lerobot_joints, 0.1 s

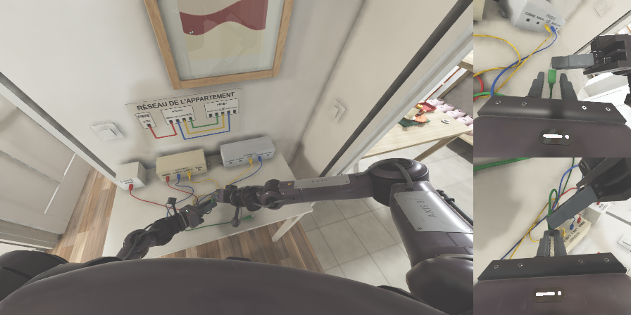R joints 69 25 -118 102 -4 -20 -46, 404 121 102, 27 71 -65, -26 70 66, 7. L joints -36 22 2 107 -37 9 42, 378 136 86, 68 -67 -31, -41 -69 60, 30. Torso joints 854. Base. Head 5 52. Camera 129 8 738, 61 5 -79, 9 -100 0
{"right_j1.pos": 69.3, "right_j2.pos": 24.7, "right_j3.pos": -117.6, "right_j4.pos": 101.6, "right_j5.pos": -3.9, "right_j6.pos": -19.6, "right_j7.pos": -46.3, "right_grip.pos": 6, "left_j1.pos": -35.8, "left_j2.pos": 21.5, "left_j3.pos": 1.9, "left_j4.pos": 107.0, "left_j5.pos": -36.6, "left_j6.pos": 9.1, "left_j7.pos": 42.1, "left_grip.pos": 27, "t1.pos": 854.4, "forward.pos": 0.0, "left.pos": 0.0, "turn_left.pos": 0.0, "pan.pos": 5.0, "tilt.pos": 52.0}

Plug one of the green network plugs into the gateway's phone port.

{"right_j1.pos": 69.3, "right_j2.pos": 24.8, "right_j3.pos": -117.6, "right_j4.pos": 101.6, "right_j5.pos": -3.9, "right_j6.pos": -19.6, "right_j7.pos": -46.3, "right_grip.pos": 0, "left_j1.pos": -35.8, "left_j2.pos": 21.5, "left_j3.pos": 1.8, "left_j4.pos": 107.1, "left_j5.pos": -36.6, "left_j6.pos": 9.0, "left_j7.pos": 42.1, "left_grip.pos": 0, "t1.pos": 854.4, "forward.pos": 0.0, "left.pos": 0.0, "turn_left.pos": 0.0, "pan.pos": 4.9, "tilt.pos": 52.0}
